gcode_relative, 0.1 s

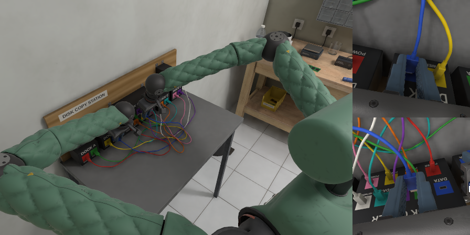R 802 108 139, 32 12 -94, -36 93 0, 16. L 810 253 46, 32 12 -94, -36 93 0, 16. Camera -11 442 875, 64 -40 -65, -50 -86 3

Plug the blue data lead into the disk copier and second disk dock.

T1 G91 G1 X0.0 Y0.0 Z0.0 A0.0 B0.0 C0.0 S0.0
T2 G91 G1 X3.0 Y1.6 Z0.0 A-0.2 B-0.5 C0.0 S0.0
